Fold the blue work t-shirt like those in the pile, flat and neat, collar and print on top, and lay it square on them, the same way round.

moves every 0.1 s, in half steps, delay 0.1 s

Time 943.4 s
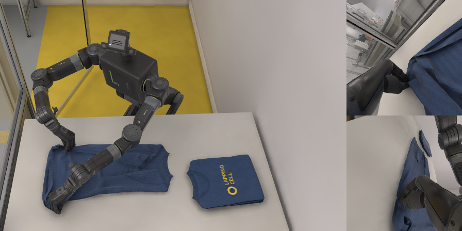C549 R393910537497596472599500490000t513539625i520552626m504551625r487547621l473549609e347872622 L397911451497596471592514536000t514461625i522449626m503449626r487453622l472451609e477864525

hold
hold
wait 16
R500502503 L500500503
R499498504502502501500 L499496502499498502500
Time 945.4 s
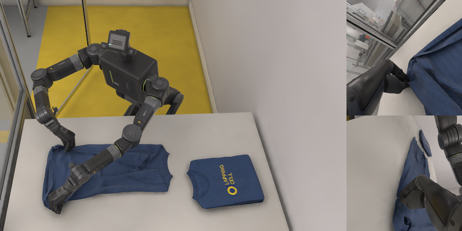C549 R393910537497596472599500489000t513540625i522551626m503551626r487547621l473549609e347872622 L397911451497596471592514536000t514460625i522449626m505449626r487453622l472451609e478864525

R498494503503504500500 L498490503500496503500
R499488504503504500500 L497484500500494503500
R499482504503506500500 L494476501501492506500t504471487i497517493m500509495
R499476504501506498500 L492472504501492506500t503479492i498512495m500507497
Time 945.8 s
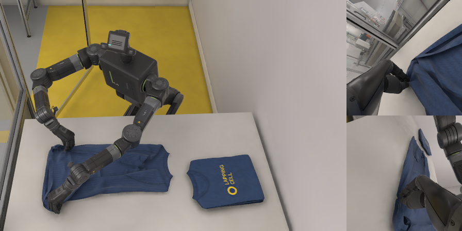C549 R392909538496597474599500487000t513540625i522551626m503551626r487547621l473549609e347871623 L396909450496596472591515539000t514460625i522449626m504449626r487453622l472451609e478863525

R499474504503508500500 L491468506501490508500t503481493i498511496m500506497
R499472504503508500500 L489468505501488508500
R499470502503508500500 L488466503501488508500
R499468502503510500500 L486466505503488510500m501506497
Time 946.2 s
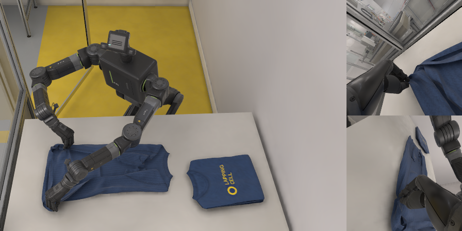C549 R392904538496597476598500482000t513540625i522551626m503551626r487547621l473549609e346869623 L394904450493596472587520546000t513461625i522449626m503450626r487453622l472451609e478861525

R499468502503510500500 L486466505503488510500
R498470503504512498500 L485468507503488510500
R497470500506516499500 L484466508501488508500
R497470500506518499500 L486468509500490510500
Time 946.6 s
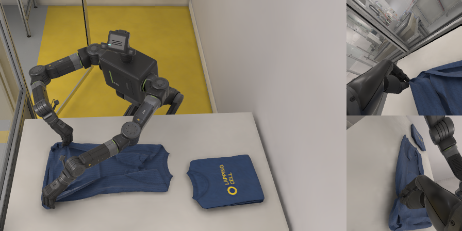C549 R391899538495598479597500474000t513540625i522551626m503551626r487547621l473549609e346866623 L390897451489596473581524553000t514461625i522449626m504449626r487453622l472451609e477859525

R497468500506520499500 L485468511502490511500
R497468500504520498500 L485470511502490511500
R498470499504520498500 L483470513502490511500
R498474499504518498500e498478499 L486472512500492510500
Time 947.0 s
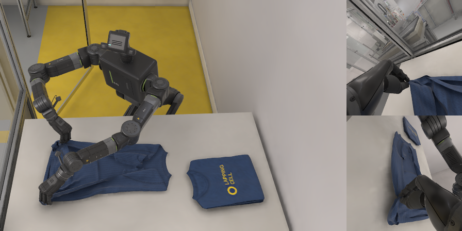C549 R391893538493598483592500461000t513541625i522551626m503551626r487547621l473549609e345863623 L386891452484595473575529559000t513461625i522449626m504449626r487453622l472451609e476856525

R498476499504516498500 L487474511501492508500
R498478499504514498500 L489478512501492508500
R500482497503512500500 L490484510503494507500
R500484497503510500500 L494486508501496506500
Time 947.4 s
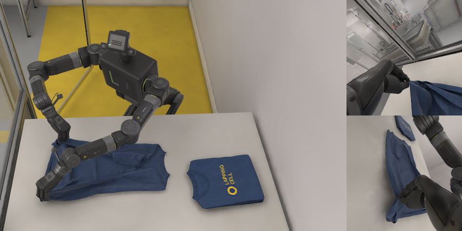C549 R390888538493599487588500452000t513541625i522551626m503551626r487547621l473549609e345859623 L383887454480594473570533563000t513461625i522449626m504449626r487453622l472451609e476855525

R500488500503508500500 L495488506500496503500
R500490500501506498500 L498490506500496503500
L498494506
hold
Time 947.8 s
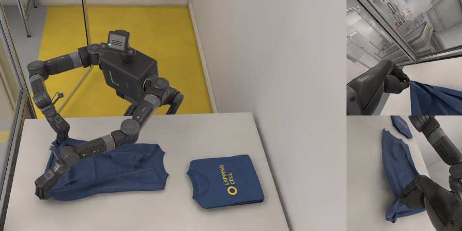C549 R390887537493599489585500447000t513541625i522551626m503551626r487547621l473549609e345857623 L382885455478594474567534565000t513461625i522449626m504449626r487453622l472451609e476854525

hold
hold
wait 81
R503494502
R506490502 L500498503
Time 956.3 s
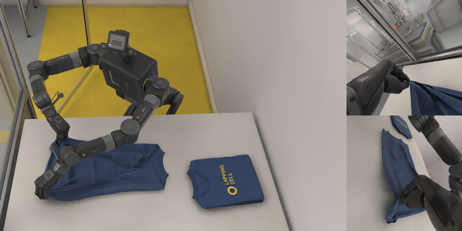C549 R390887537493599488585500447000t513541625i522551626m503551626r487547621l473549609e345857623 L382885455478594474567534565000t513461625i522449626m504449626r487453622l472451609e476854525

R509484501 L499498504
R512480501 L499500504
R514474501 L498500506499500502500
R516470499503500500500 L498502506
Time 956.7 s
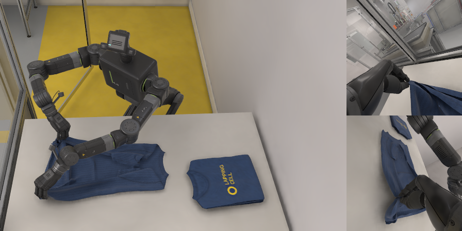C549 R391884537493599488585500447000t513541625i522551626m503551626r487547621l473549609e345856622 L381886455478594474567534565000t513461625i522449626m504449626r487453622l472451609e475854526

R517466500 L496502505
R518464498 L496502505
R517464500 L495502506
R518464498 L497502508499500502500
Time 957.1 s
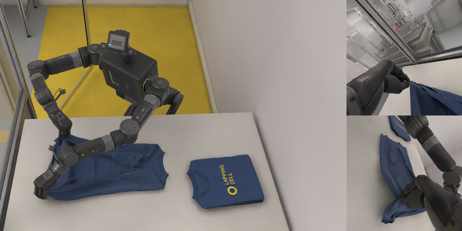C549 R394878537493599490585500447000t513541625i522551626m503551626r487547621l473549609e347853620 L380886456478594473567535565000t513461625i522449626m504449626r487453622l472451609e475855526

R520466500501500498500 L496502505
R517466500 L496502505
R517468500 L496502505
R516470499 L497502508
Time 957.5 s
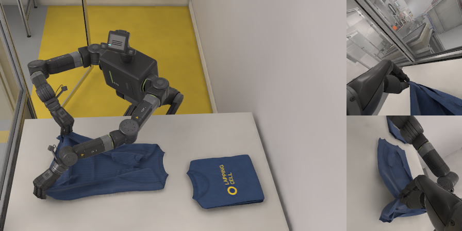C549 R398872536494599490585500447000t513541625i522551626m503551626r487547621l473549609e348850617 L379887456477593473567535565000t513461625i522449626m504449626r487453622l472451609e474855526

R514476501e508480489 L498500506497500500500
R512478501502500501500 L498500506e496496502
R509484501
R506486502 L500496503
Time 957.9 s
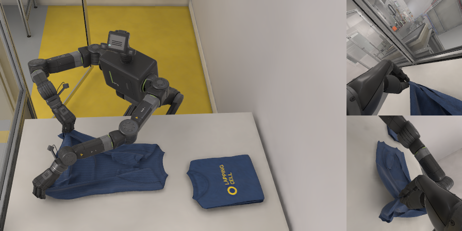C549 R400867536494599491585500447000t513541625i522551626m503551626r487547621l473549609e350846616 L378888457477593472567536565000t513461625i522449626m504449626r487453622l472451609e474856526

hold
hold
hold
hold
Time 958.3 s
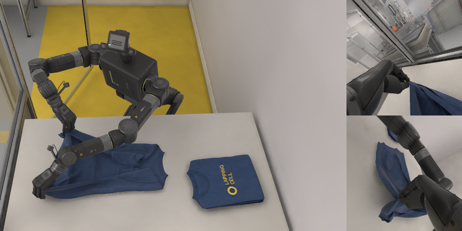C549 R401866536494599491585501447000t513541625i522551626m503551626r487547621l473549609e350845615 L378888457477593472567536565000t513461625i522449626m504449626r487453622l472451609e474855526

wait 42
R502498504 L503496502
R501498506 L505492504
R499500509 L508488503
R498502513501502498500 L509484501
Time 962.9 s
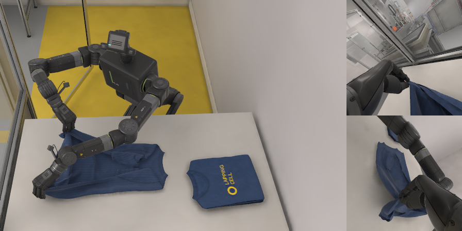C549 R401866536494599491585501447000t513541625i522551626m503551626r487547621l473549609e350845615 L378888457477593472567536565000t513461625i522449626m504449626r487453622l472451609e474855526

R497504518 L511482498
R496504519 L513478499502500501500
R496504522498502499500 L514476501
R496504522 L514476501
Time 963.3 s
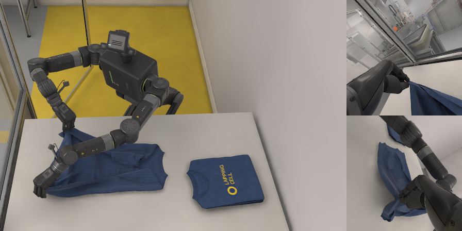C549 R400867540494599492585500447000t513541625i522551626m503551626r487547621l473549609e348846618 L380884456476593472567536565000t513461625i522449626m504449626r487453622l472451609e476853525

R496506522500502500500 L513476499
R496506522 L514476498
R496506522500502500500 L514476498
R495504521 L516476499
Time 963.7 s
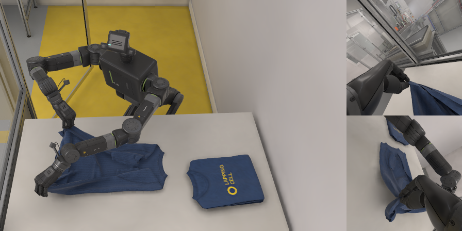C549 R399869544494599491584500445000t513541625i522551626m503551626r487547621l473549609e346848622 L383880455476593472567536565000t513461625i522449626m504449626r487453622l472451609e478852525

R496504519 L512478501
R497504518 L512480501
R498502516500502500500 L510482500
R498502513 L510484500
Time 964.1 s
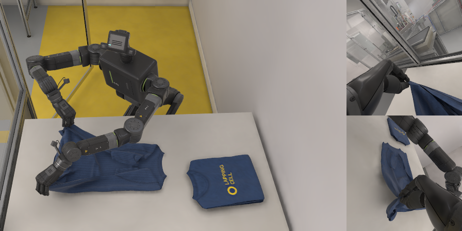C549 R398870547495599491583500445000t513541625i522551626m503551626r487547621l473549609e344849625 L385876455476593472567536565000t513461625i522449626m504449626r487453622l472451609e480850524

R499500512 L507488500
R500500507 L506490502
R501498506
L503496502
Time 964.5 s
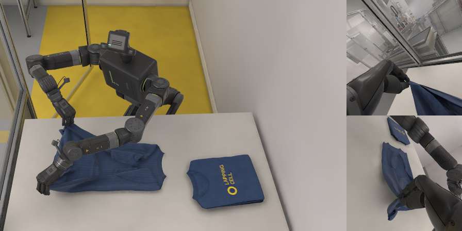C549 R397871549494599491583500444000t513541625i522551626m503551626r487547621l473549609e343849627 L386875455476593473567536565000t513461625i522449626m504449626r487453622l472451609e481849524

hold
hold
hold
hold
R502498501
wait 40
R502498504
R503498507
R505498511500502500500 L502496501
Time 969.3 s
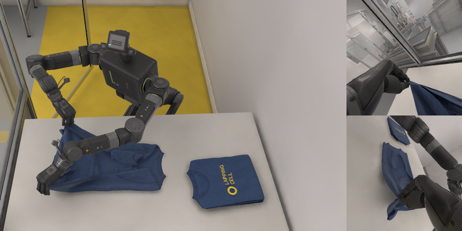C549 R398871549494599491583500444000t513541625i522551626m503552626r487547621l473549609e343849627 L386875455476593473567536565000t513461625i522449626m504449626r487453622l472451609e481849523

R507498515 L500496500
R507498517500502500500 L500496500499500502500
R508498520500502500500 L501498498
R509498521 L504498498499500502500
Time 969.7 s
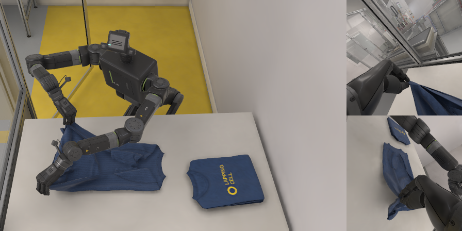C549 R398871551494599491583500444000t513541625i522551626m503552626r487547621l473549609e342849629 L385874454476593472567536565000t513461625i522449626m504449626r487453622l472451609e480849524

R509498521500502500500 L503498500499500502500
R509498519500504500500 L502498501496500502500
R508498516 L502498501
R506496512 L502498501
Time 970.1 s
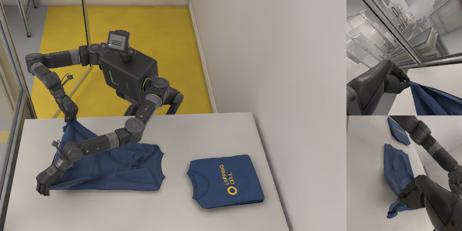C549 R400871555494599491581500442000t513541625i522551626m503552626r487547621l473549609e341850631 L385874454475592471566538564000t513461625i522449626m504449626r487453622l472451609e481850523

R503496510 L502498501
hold
R502498504
hold
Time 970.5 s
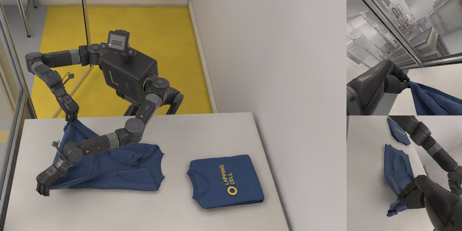C549 R400871557494599491581500441000t513541625i522551626m503552626r487547621l473549609e341849632 L386875453475592471566539564000t513461625i522449626m504449626r487453622l472451609e481850523

hold
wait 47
R499498502 L499498502
R496500502502498501500
R493502503 L496500502499500502500
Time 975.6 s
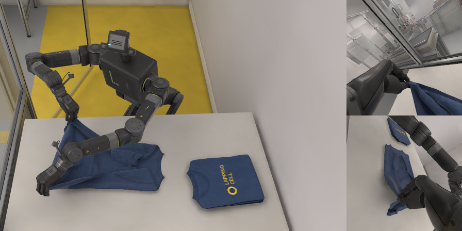C549 R400871557494599491581500442000t513541625i522551626m503551626r487547621l473549609e341849632 L385875453475592471566539564000t513461625i522449626m504449626r487453622l472451609e481850524

R492504501500496503500 L494502501
R489506502500494503500 L492506501498500503500
R484508501500492503500 L490506503
R482512502502492504500e499504502 L489510505498498503500
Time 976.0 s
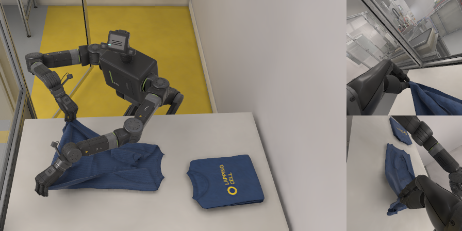C549 R398872557493599492583501444000t513541625i522551626m503551626r487547621l473549609e341850632 L384875453474592470566540564000t513461625i522449626m504449626r487453622l472451609e479850524

R482516502502492504500e499504502 L486510505496498505500
R481518499502490504500e499506502 L485512504
R481520499502490504500 L485512504496500505500
R481522499502488504500 L485514504498500506500
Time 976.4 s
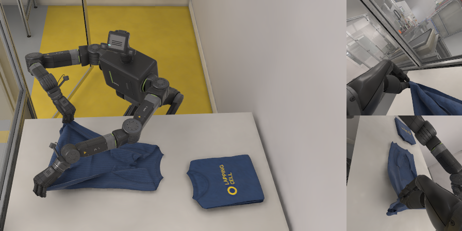C549 R394875557491599493586504449000t513541625i522551626m503551626r487547621l473549609e340851633 L381878453472591468564542564000t513461625i522449626m504449626r487453622l472451609e477852525

R481524499502490504500 L486518505498500506500
R482526497502492504500 L486518505
R482526497500494503500 L486520505498498503500
R481530496500494500500 L486524505496498505500
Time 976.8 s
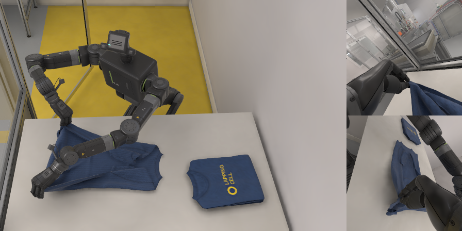C549 R390881556489599494589507455000t513541625i522551626m503552626r487547621l473549609e340854633 L377882454469589467563545563000t513461625i522449626m504449626r487453622l472451609e475855526

R479534495500496500500 L486528505496498505500
R482536494500496500500 L488528506496500505500
R485538494 L488526506496500505500
R490538493 L493522507
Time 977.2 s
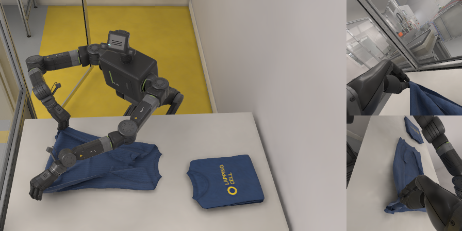C549 R386888555489599493591507458000t513541625i522551626m503552626r487547621l473549609e340858634 L374887454467588465561548563000t513461625i522449626m504449626r487453622l472451609e473858527

R496536492499498502500 L495516506
R500534490497498500500 L495510506
R503534490497498498500 L497508508
R505534489495500496500e503516500 L499504509501502498500
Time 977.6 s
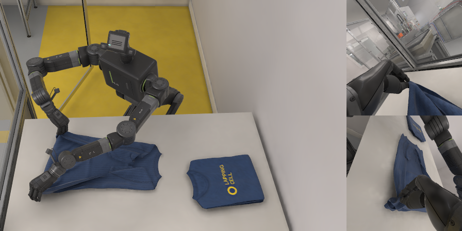C549 R384895553489599493591507459000t513541625i522551626m503552626r487547621l473549609e340862634 L372891455465587464560550562000t513461625i522449626m504449626r487453622l472451609e471861528

R508532489495500496500 L500504507
R511530488495500496500 L500502510503502500500
R512528487 L500502510503502500500
R513522489497500498500 L501500508
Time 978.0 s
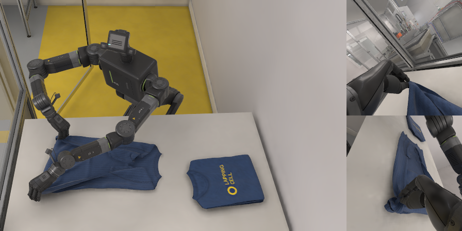C549 R385902550492599490591503460000t513541625i522551626m503551626r487547621l473549609e341865634 L371893456466587466561548562000t513461625i522449626m504449626r487453622l472451609e470861529

R513518489 L503498507501502498500
R512516494497500498500 L504498508
R510514493 L504496508
R509510494
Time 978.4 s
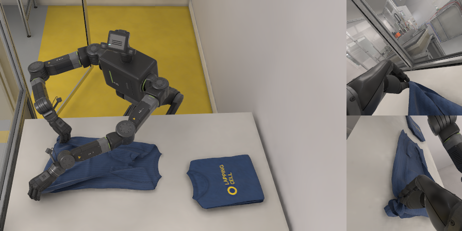C549 R388907548494599488591501459000t513541625i522551626m503551626r487547621l473549609e342868632 L371893457466588467563547562000t513461625i522449626m504449626r487453622l472451609e471861528

R508506496 L504498505500502500500e498494499
Le498494499
R504500501
L502498504
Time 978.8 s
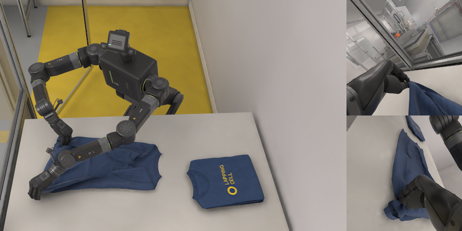C549 R389908547494599488591501459000t513541625i522551626m503551626r487547621l473549609e342869632 L371893458466588467563547561000t513461625i522449626m504449626r487453622l472451609e471860528

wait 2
Rt506531485i497483492m501492495r500502501l499502500
Rt504512494i499498498m501503498r499511501l498508501
Rt502489500i499514500m501517501r499522502l498519501
Rt502480500i500518500m501519500r500521500l500521500
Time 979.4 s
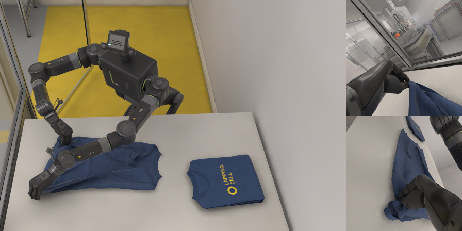C549 R389908547494599488591501459000t513541624i523552626m503553626r487551622l472551609e342869632 L371893458466588467563547561000t513461625i522449626m504449626r487453622l472451609e471860528

Rt502478501i498517500r501513499l501514499
Rt501483500i499510500m500506499r501505499l501508499
Rt501489499l501504500
Ri500501500l501502500
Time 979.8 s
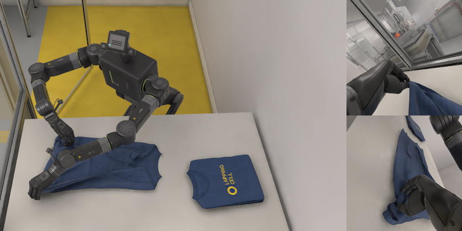C549 R389908547494599488591501460035t515521624i521571626m504572625r487571622l472572609e342869632 L371893458466588467563547561000t513461625i522449626m504449626r487453622l472451609e471860528

Rt500497500
Rt500505500i500497499m500499500r500496500l500495500
Rt500513500i500494499m500498500r500495500l500494500
Rt501520497i500491498m500496499
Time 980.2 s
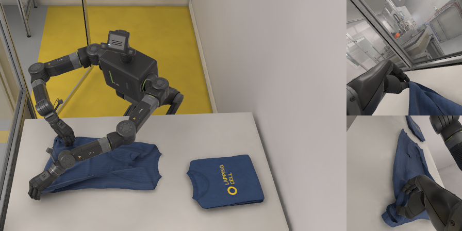C549 R389908547494599488591500460039t516517624i521571625m504572625r487571622l472573609e342869632 L371893458466588467563547561000t513461625i522449626m504449626r487453622l472451609e471860528

R502496501t501519496i500491498m500496499
R502492501t500510498i500495499m500496499r500497500l500497500
R502484501500502500500t499500501i500499501r500496500l500496500
R503478500500504500500t499495502i500501501m500498500r500496500l500496500
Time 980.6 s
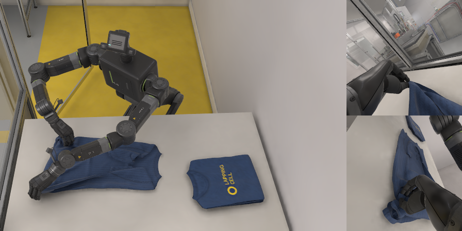C549 R389908547494599488591501459011t516537621i521561623m504567624r487566622l472567609e342869632 L371893458466588467563547561000t513461625i522449626m504449626r487453622l472451609e471860528

R503470500501506498500t499495502r500496500l500497500
R502464501501508498500t500496502m500499501r500497500l500497500
R502462501501512498500t500489502i500510501m500506501r500509500l501509500
R500462500503516500500r500509500e497474498
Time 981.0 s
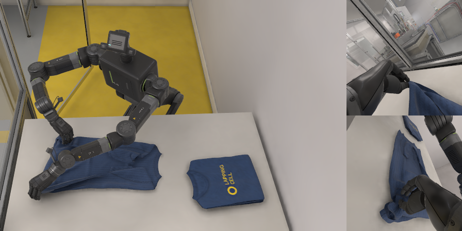C549 R389903547494599488590500456017t515532623i521562624m504565624r487561622l472563609e342867631 L371893458466588467563547561000t513461625i522449626m504449626r487453622l472451609e471860528

R497462500504522501500r500509500l500509500
R494462501507526500500
R490464503509528501500
R489470505506526502500
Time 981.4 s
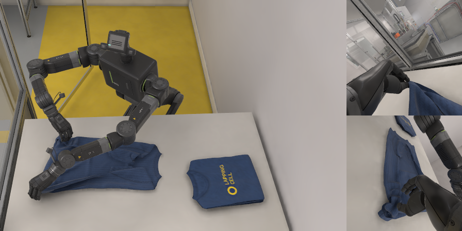C549 R388896547493599492583501444034t515523625i521571625m504571625r487571622l472573609e341862632 L371893458466588467563547561000t513461625i522449626m504449626r487453622l472451609e471860528

R490478503504520501500
R493484503504514501500
R496488502503510502500
R500492503502504501500
